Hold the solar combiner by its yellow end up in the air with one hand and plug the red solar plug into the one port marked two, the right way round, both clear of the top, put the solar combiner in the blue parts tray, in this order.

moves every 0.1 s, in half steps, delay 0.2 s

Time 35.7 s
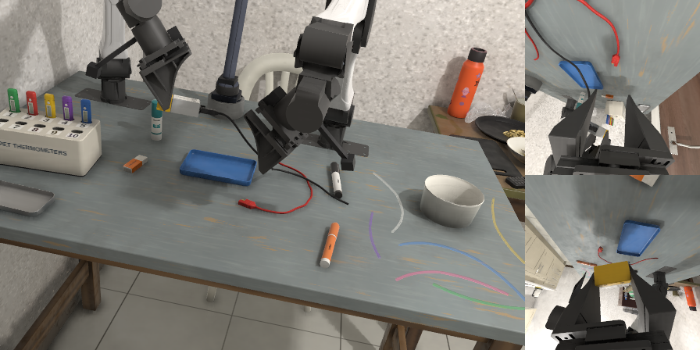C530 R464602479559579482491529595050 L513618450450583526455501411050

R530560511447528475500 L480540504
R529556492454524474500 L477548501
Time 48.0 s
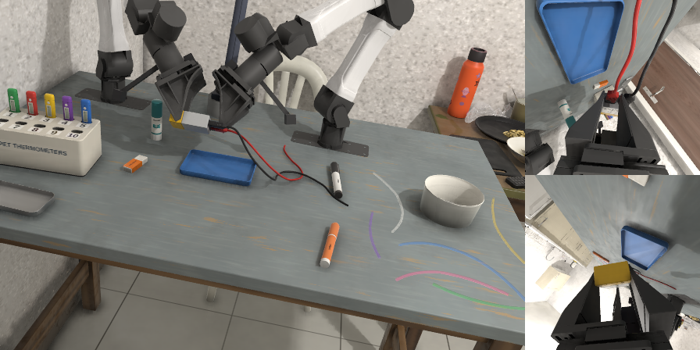C530 R469617486559559444509564577050 L488615489434556450500434425024

hold
L500498500
L506496503500500500500
R510488495497498494500 L516490506500498500500
R510500498507498495500 L532478518
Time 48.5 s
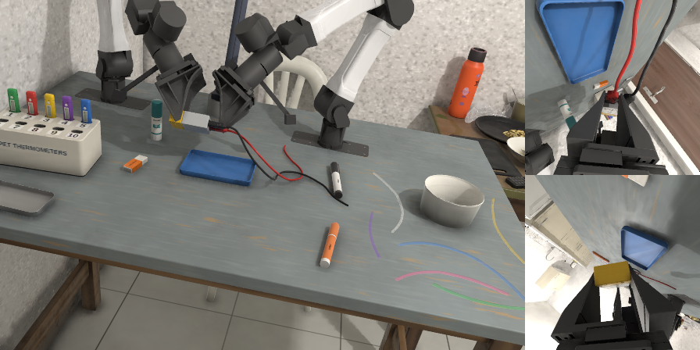C530 R469617486559559444509564577050 L488615489434556450501434425024

R512516505522498496500 L551466530
R524534509541498494500 L570454542501496496500
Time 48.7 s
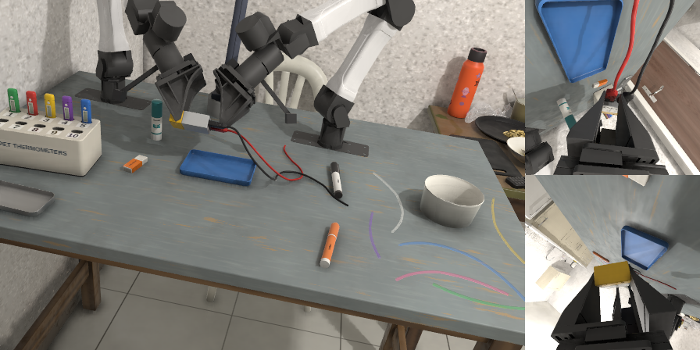C530 R469617486559558444509564577050 L488613489433555450501434425024

R535550515558498490500 L586450549
R546558521572498487500 L587460544
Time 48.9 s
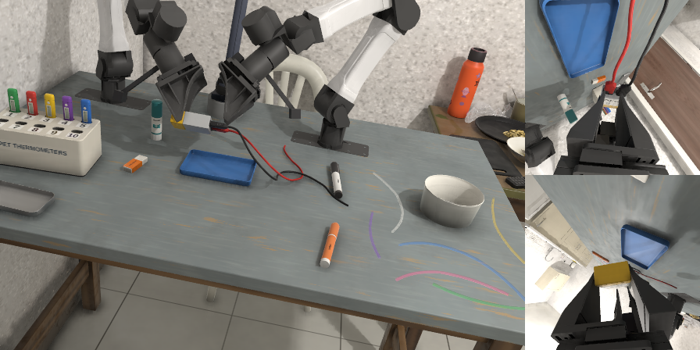C530 R470618485559561448509559580050 L491608492431552450503433426024

R552562526581500482500 L582476535
R555562529586502481500 L563498523
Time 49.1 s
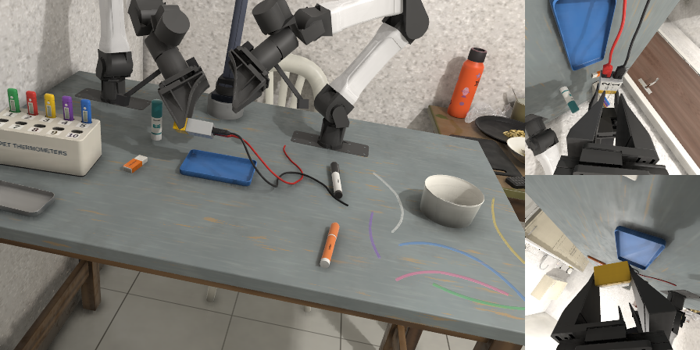C530 R472622485560567456510548587050 L496602496430551450504433426024

R551558533584504482500
R543546534572504484500
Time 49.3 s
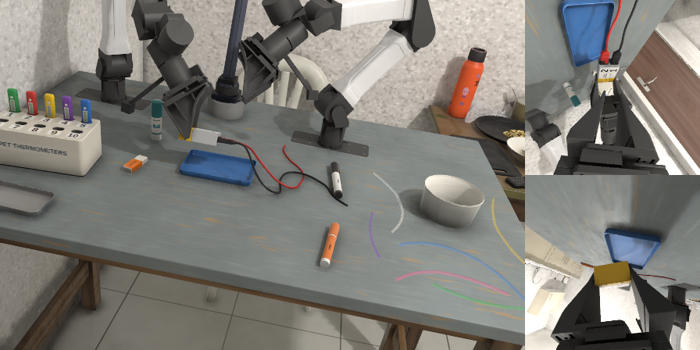C530 R476627485562572468512531594050 L500600498431552450503433426024

R533532533559502486500
hold
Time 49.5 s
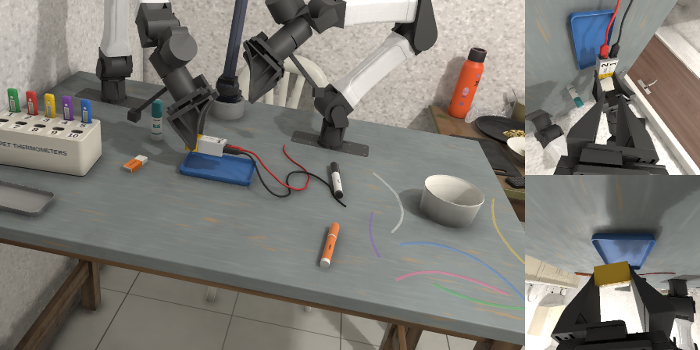C530 R479631485564574480514513598050 L502601499433555450501434425024

R515506522
hold
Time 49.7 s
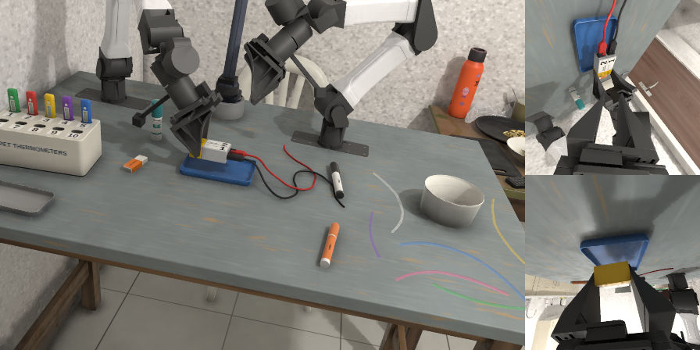C530 R481633487566575488515502599050 L503602499434556450501434425024

hold
hold
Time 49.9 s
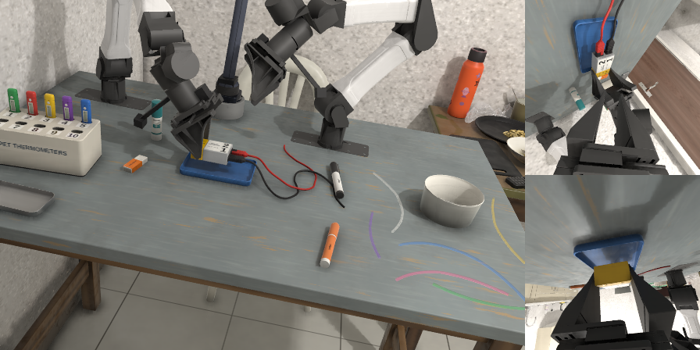C530 R481634488566574491515498599050 L503602499434556450501434425024

R507496504504500496500
R507498501503500497500
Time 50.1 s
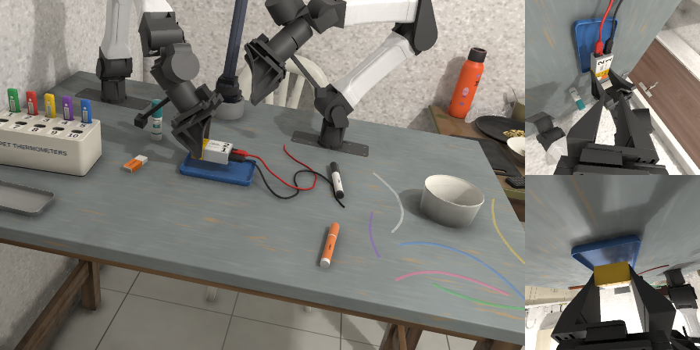C530 R481634488566574492515497599050 L503602499434556450501434425024

R507502495500502500500
R507510490499502501500
R505524491
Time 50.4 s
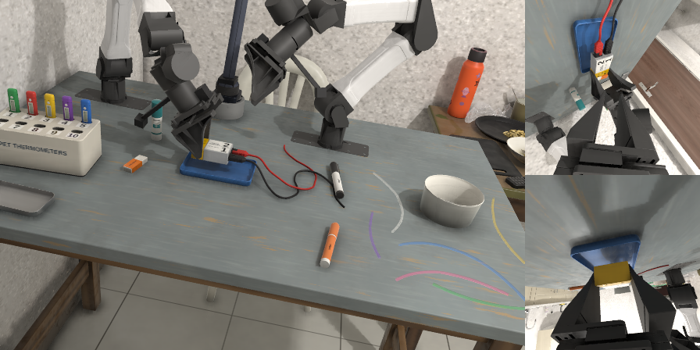C530 R482634488566575492515497599050 L503602499434556450501434425024

R502534491499502504500
R504536493
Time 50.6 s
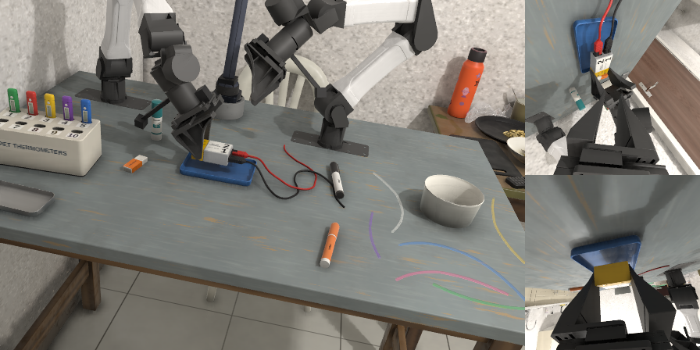C530 R482635488565575493516496599050 L503602499434556450501434425024

R505530491
R507522490
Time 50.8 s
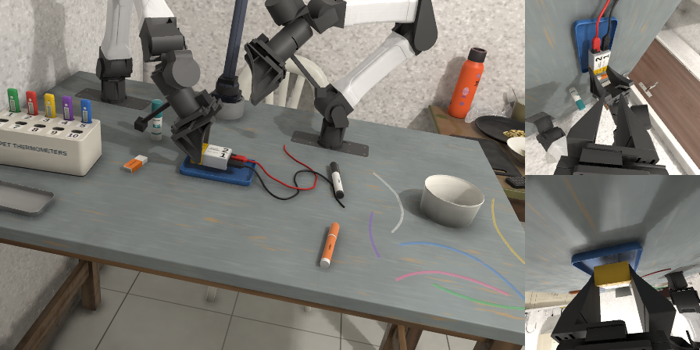C530 R481638489564576493516496599050 L503602499434556450501434425024

R507514490
hold
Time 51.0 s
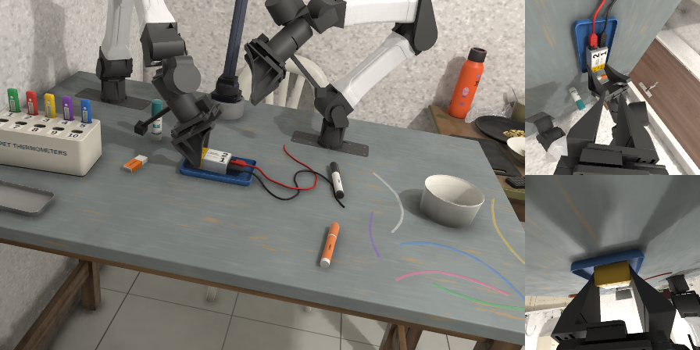C530 R482640488564576492516497599050 L503602499434556450501434425024

hold
hold
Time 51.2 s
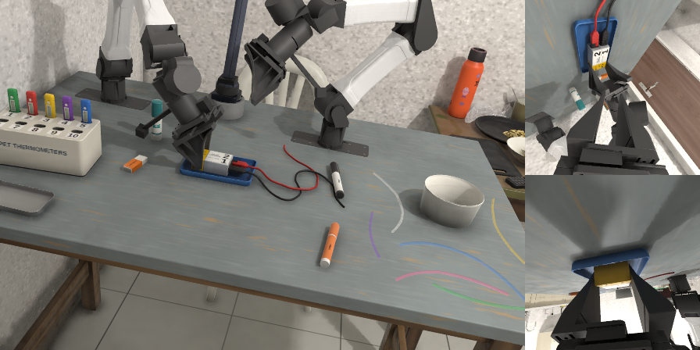C530 R482640487565575492515498599050 L503602499434556450501434425024

R500500500500500500500
hold
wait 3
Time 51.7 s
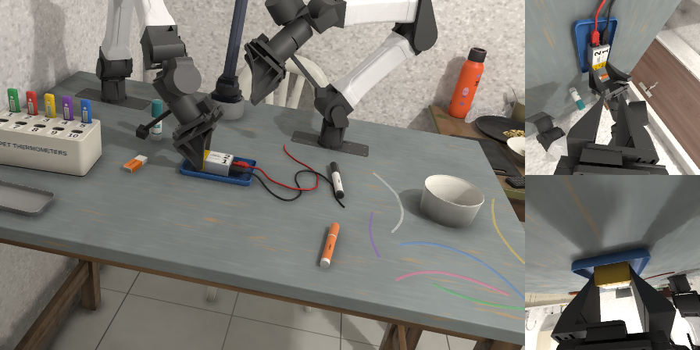C530 R483640487566575491515498599050 L503602499434556450501434425024

R500500500
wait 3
R500500500500500500512
hold
hold
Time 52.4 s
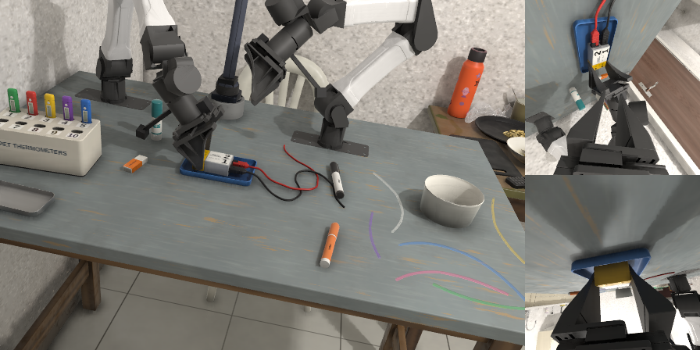C530 R483640487566575491515498599062 L503602499434556450501434425024

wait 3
R499496501
R496488502501500501500
R494474503500498500500
R493454505
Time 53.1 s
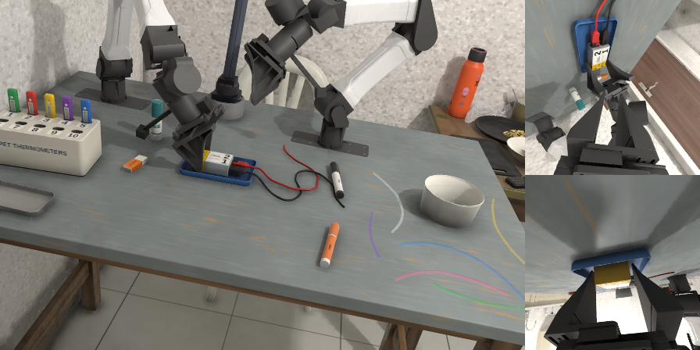C530 R483640487566575491515498599062 L503602499434556450501434425024

R488440510
R477430519
